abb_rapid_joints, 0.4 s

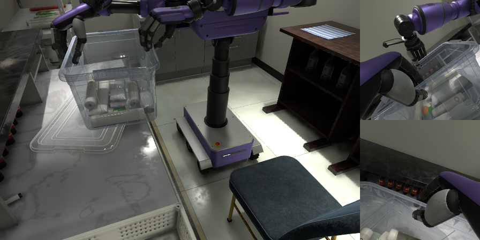R joints 93 117 -65 128 56 -103 104, 385 -949 1149, 29 -16 -94, -15 -98 12, 4, tips 26 68 217, 37 104 220, 7 92 218, -22 94 213, -47 109 191. L joints 108 -20 -88 79 97 -23 6, 399 -588 1157, -6 -49 -87, 11 86 -49, 9, tips 27 -69 217, 37 -103 219, 7 -104 218, -22 -106 212, -48 -105 191. Torso joints 402. Camera 1514 -821 1565, -76 25 -60, 33 94 -3
T_ROB_R: MoveAbsJ [92.8,116.7,-65.3,127.6,56.4,-103.2,104.0], vmax, fine, tool0;
T_ROB_R: g_MoveTo 4.5;
T_ROB_R: Set_thumb [26.3,67.6,216.9];
T_ROB_R: Set_index [37.1,104.4,220.1];
T_ROB_R: Set_middle [7.5,92.0,217.6];
T_ROB_R: Set_ring [-21.6,94.1,213.0];
T_ROB_R: Set_little [-47.4,109.0,191.4];
T_ROB_L: MoveAbsJ [107.9,-20.2,-88.4,79.3,96.5,-23.0,6.0], vmax, fine, tool0;
T_ROB_L: g_MoveTo 8.5;
T_ROB_L: Set_thumb [27.0,-68.5,217.3];
T_ROB_L: Set_index [37.0,-102.9,218.6];
T_ROB_L: Set_middle [7.0,-103.6,218.3];
T_ROB_L: Set_ring [-22.1,-106.3,212.3];
T_ROB_L: Set_little [-48.0,-105.4,190.5];
Set_torso [402.1];

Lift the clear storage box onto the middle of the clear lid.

T_ROB_R: MoveAbsJ [91.1,116.9,-64.0,127.7,56.4,-104.0,104.2], vmax, fine, tool0;
T_ROB_R: g_MoveTo 0.0;
T_ROB_R: Set_thumb [29.2,92.4,208.0];
T_ROB_R: Set_index [36.1,86.4,214.1];
T_ROB_R: Set_middle [7.3,88.8,216.0];
T_ROB_R: Set_little [-47.7,107.9,190.8];
T_ROB_L: MoveAbsJ [108.1,-20.2,-88.6,79.6,95.2,-22.1,8.0], vmax, fine, tool0;
T_ROB_L: g_MoveTo 0.0;
T_ROB_L: Set_thumb [29.5,-94.7,207.8];
T_ROB_L: Set_index [35.5,-91.1,214.4];
T_ROB_L: Set_middle [7.2,-98.7,216.2];
T_ROB_L: Set_ring [-21.9,-104.5,211.6];
T_ROB_L: Set_little [-47.5,-104.3,190.1];
